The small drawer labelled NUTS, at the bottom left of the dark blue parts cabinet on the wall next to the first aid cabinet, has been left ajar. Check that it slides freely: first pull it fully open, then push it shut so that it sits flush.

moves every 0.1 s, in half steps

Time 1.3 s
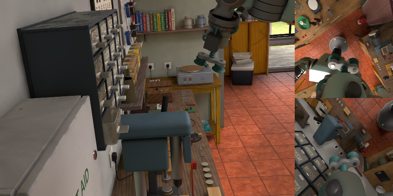C519 R531549445475591532585536463040e621532431 L618541370500600500433500574041e692532363

R458534475542458525500
R460534475542458525500
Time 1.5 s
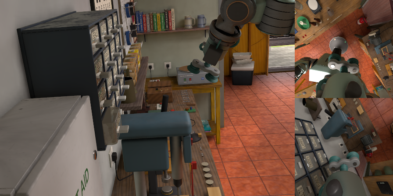C519 R526553443462583541586548483040e625533426 L618541370500600500433500574041e692532363

R460534475542458525500e535512457
R460534473542458523500e527512466
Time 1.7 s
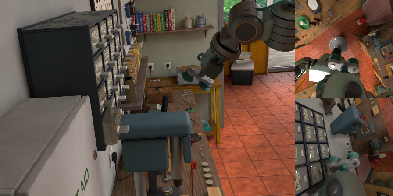C519 R521557440448572546582557505040e628534421 L618541370500600500433500574041e692532363

R460532475544458523500e524512468
R458532477544456525500e516508477
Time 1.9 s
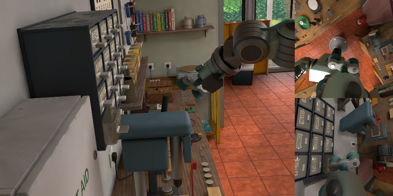C519 R517560437435560548575560527040e630536417 L618541370500600500433500574041e692532363

R458532477542456525500e507504491
R458530479542458525500e498502498
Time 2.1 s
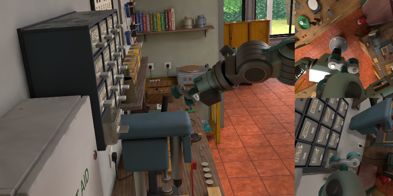C519 R512564435423546544563561548040e631536416 L618541370500600500433500574041e692532363

R458528481542458523500e489506493
R458528481542458523500e481510487
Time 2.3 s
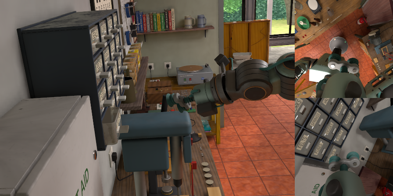C519 R507567433413532537549556566040e630537415 L618541370500600500433500574041e692532363

R459526483542458523500
R459522485540460523500
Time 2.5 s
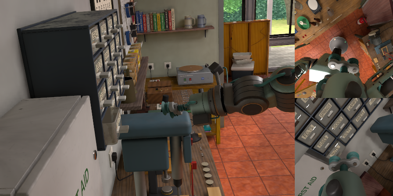C519 R503570431406520527534548581040e627538414 L618541370500600500433500574041e692532363

R461518487536462521500
R467512491532466520500
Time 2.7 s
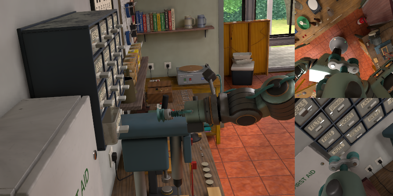C519 R498572429402509516518538591040e623540414 L618541370500600500433500574041e692532363

R476508496523476514500
R484504497515484511500
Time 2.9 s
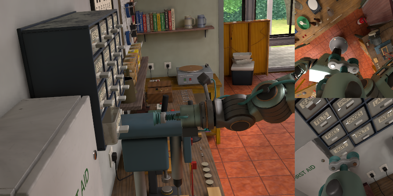C519 R495573429400503507507530595040e619540415 L618541370500600500433500574041e692532363

R494500496508492505500
hold
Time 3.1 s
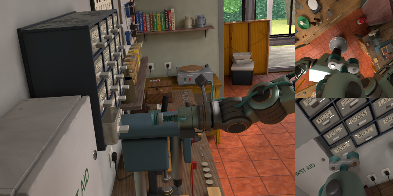C519 R494574429400500503503527596040e618541415 L618541370500600500433500574041e692532363

hold
R500500500
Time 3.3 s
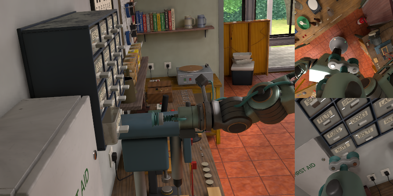C519 R494573428400500503503526596040e618541415 L618541370500600500433500574041e692532363

hold
hold
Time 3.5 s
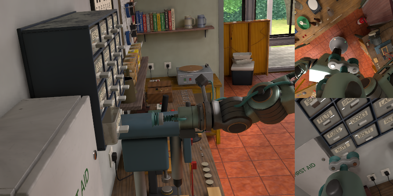C519 R494574428400500503503527596040e617541415 L618541370500600500433500574041e692532363

hold
R500500500
hold
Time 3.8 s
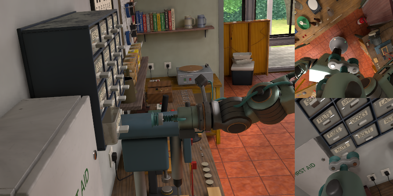C519 R494574428400500503503527596040e617541415 L618541370500600500433500574041e692532363

hold
R490498501
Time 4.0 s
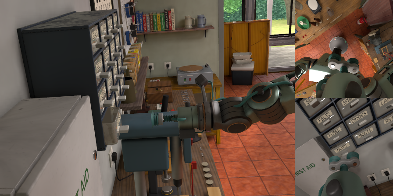C519 R494574428400500503503527596040e617541415 L618541370500600500433500574041e692532363

R480494502
R470494504
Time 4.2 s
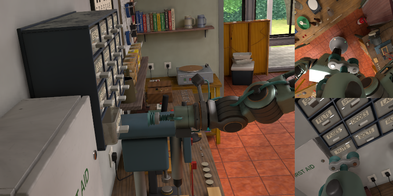C519 R491573429400500503503527596040e616541415 L618541370500600500433500574041e692532363

R464492503502498500500
R460492503
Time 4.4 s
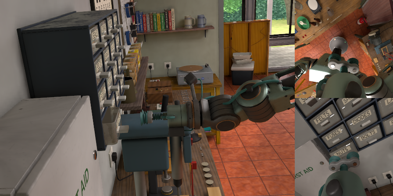C519 R487572429400500503503526597040e613542417 L618541370500600500433500574041e692532363

R458494503500500500460
R458496501
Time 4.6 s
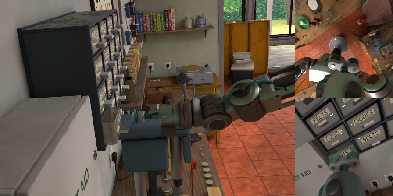C519 R482571429400500503503526596040e609543418 L618541370500600500433500574041e692532363

R460498501
R464502501
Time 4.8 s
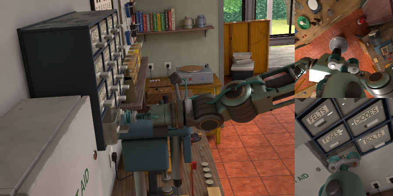C519 R478571429400501503503526596000e605544418 L618541370500600500433500574041e692532363

R470502500
R480502502
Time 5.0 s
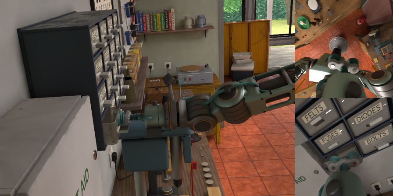C519 R475572429400501503503526596000e602546419 L618541370500600500433500574041e692532363

R490498501
R490498501
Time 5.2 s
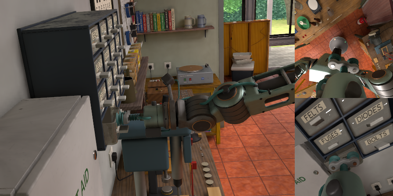C519 R475572429400501503503526596000e601547419 L619541370500600500433500574041e692532363

R488498501
R488498501
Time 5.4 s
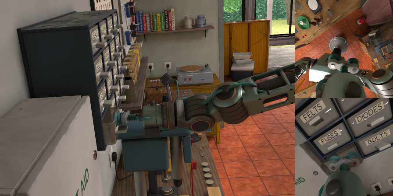C519 R474572429400501503503526596000e600547419 L619541370500600500433500574041e692532363

R494498500
R504498500
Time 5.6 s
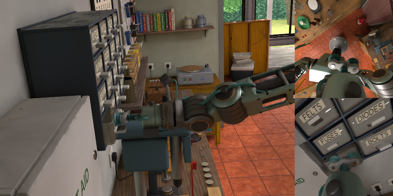C519 R473572429400501503503526596000e600547419 L618541370500600500433500574041e692532363

R512498501e510490505
R528498500
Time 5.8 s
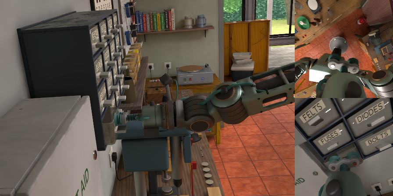C519 R474572429400501503503526596000e601546420 L618542370501600500433500574041e692532363

R544498499
R552498498
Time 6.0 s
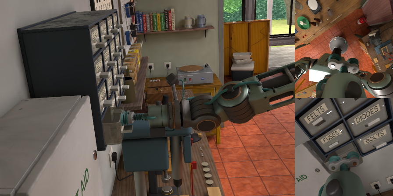C519 R479572429400501503503526596000e604544419 L618542370500600500433500574041e692532363

R552498498
R550498498
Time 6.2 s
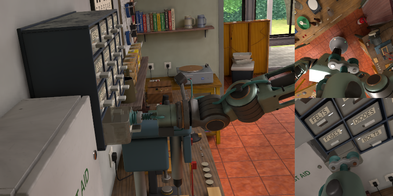C519 R483572429400501503503526596000e608543418 L618541370500600500433500574041e692532363

R546498498
R538498499
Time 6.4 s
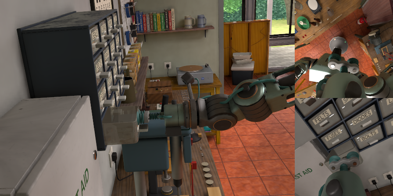C519 R487572429400501503503526596000e611542417 L618542370500600500433500574041e692532363

R530498500
R524498500
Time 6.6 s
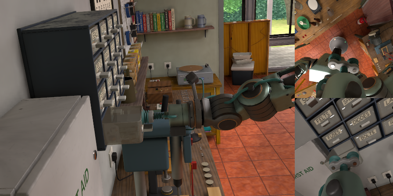C519 R489572429400501503503526596000e614541417 L618542370500600500433500574041e692532363

R520498500
R518498501
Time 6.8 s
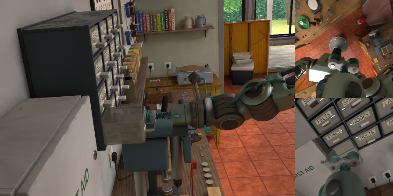C519 R491572429400501503503526596000e615541417 L618542370500600500433500574041e692532363

R518498499
R516498499
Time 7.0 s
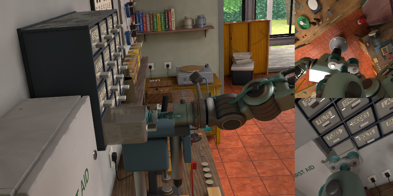C519 R492572429400501503503526596000e616540416 L618542370500600500433500574041e692532363

hold
hold
hold
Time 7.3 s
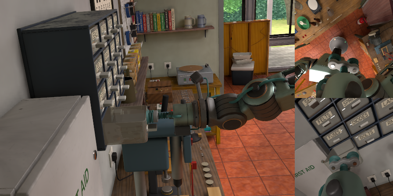C519 R492572429400501503503526596000e616540416 L618542370500600500433500574041e692532363

R508500497512500499530
R508504493524500500500
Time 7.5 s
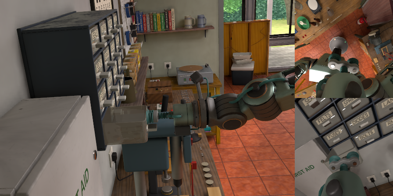C519 R492572429400501503503523597000e616541416 L618542370500600500433500574041e692532363

R503506490532500500500
R497504488532500500500
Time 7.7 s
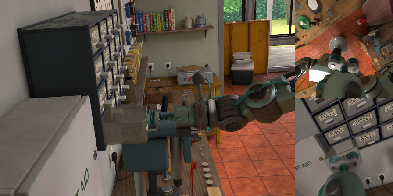C519 R492573428400501503503512599040e616542413 L618541370500600500433500574041e692532363

R489502491524500500500
R482504497514500499500
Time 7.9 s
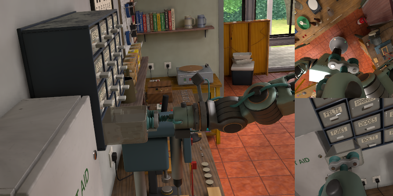C519 R491573427400500503503503600040e615544411 L619541370500600500433500574041e692532363

R468502502506500500500
R458502503
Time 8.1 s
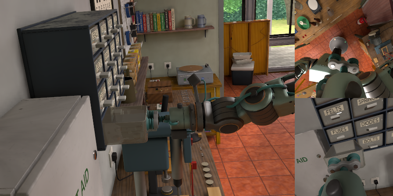C519 R489573427400501503503500600040e613545411 L619541370500600500433500574041e692532363

R450502502
R446502502
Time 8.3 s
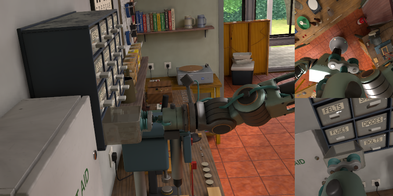C519 R484573427400500503503500600040e609546412 L619541370500600500433500574041e692532363

R446502502
R448502502
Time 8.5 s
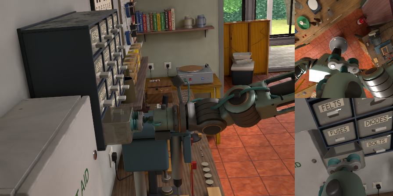C519 R479573427400501503503500600040e605548413 L619541370500600500433500574041e692532363

R452502504e459514519
R456502503
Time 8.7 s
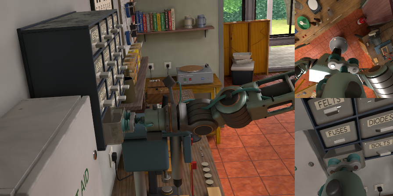C519 R474573427400501503503500600040e600549415 L619541370500600500433500574041e692532363

R464502503
R474502502
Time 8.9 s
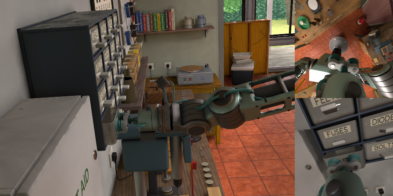C519 R471573427400501503503500600040e598551416 L619541370500600500433500574041e692532363

R480502502
R484502501
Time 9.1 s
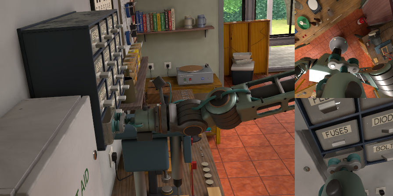C519 R469573427400501503503500600040e596551416 L619541370500600500433500574041e692532363

R484502501
R484502501
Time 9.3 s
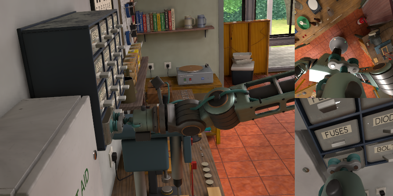C519 R468573427400501503503500600040e595552417 L619541370500600500433500574041e692532363

R484502501
R484502501
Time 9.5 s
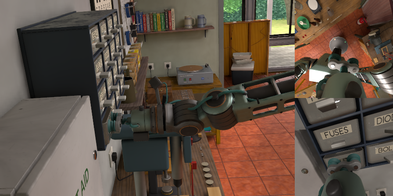C519 R467573427400501503503500600040e595552417 L619541370500600500433500574041e692532363

R484502501
R484502501
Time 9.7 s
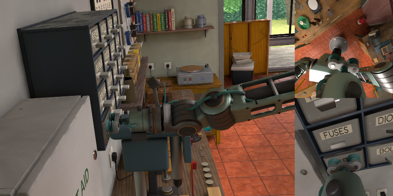C519 R466573427400500503503500600040e594553417 L619541370500600500433500574041e692532363

R484502501
R484502501
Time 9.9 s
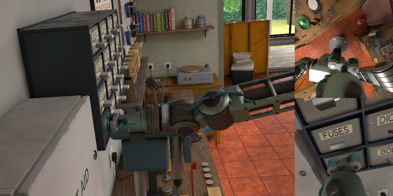C519 R465573427400501503503500600040e593553418 L619541370500600500433500574041e692532363

R484502501
R482502501
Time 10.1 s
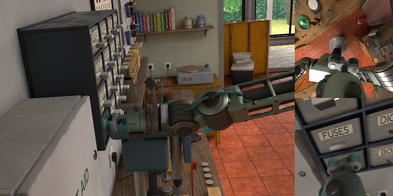C519 R465573427400501503503500600040e592554418 L619541370500600500433500574041e692532363

hold
hold
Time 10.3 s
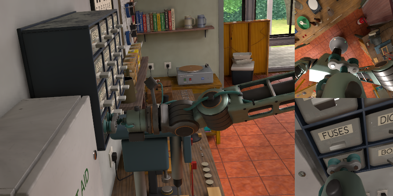C519 R465573427400500503503500600040e592554418 L619541370500600500433500574041e692532363

hold
R494502502
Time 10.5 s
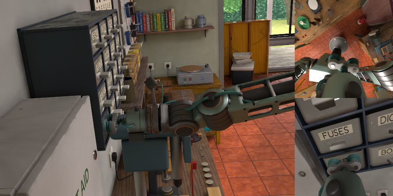C519 R465573427400500503503500600040e592554418 L619541370500600500433500574041e692532363

R508502501
R532500502
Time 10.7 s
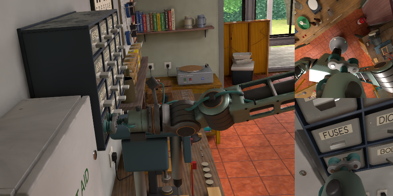C519 R466573427400500503503500600040e594553417 L618541370500600500433500574041e692532363

R556500500
R574494498
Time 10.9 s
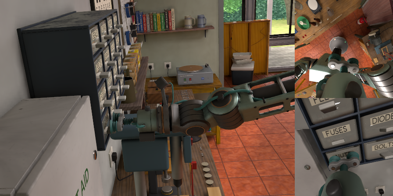C519 R473573427400501503503500600040e598550415 L618542370501600500433501574041e692532363

R580492496e565466487
R578492496
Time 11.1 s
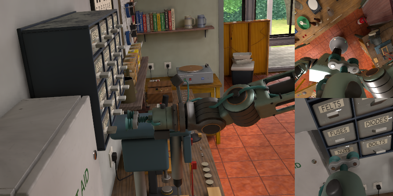C519 R482572427400500503503500600040e606547414 L619541370500600500433500574041e692532363

R570496499
R552498500
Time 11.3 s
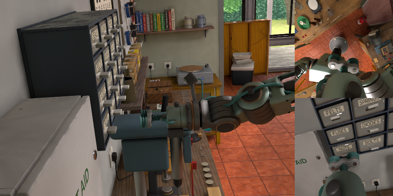C519 R489572427400500503503500600040e612544412 L619541370500600500433500574041e692532363

R534498499
R518500499
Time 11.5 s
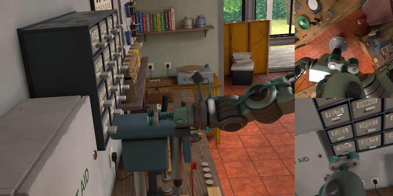C519 R492572427400500503503500600040e616543411 L618541370500600500433500574041e692532363

hold
hold
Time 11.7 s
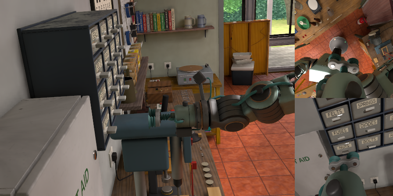C519 R492572427400501503503500600040e617543411 L618541370500600500433500574041e692532363

hold
hold
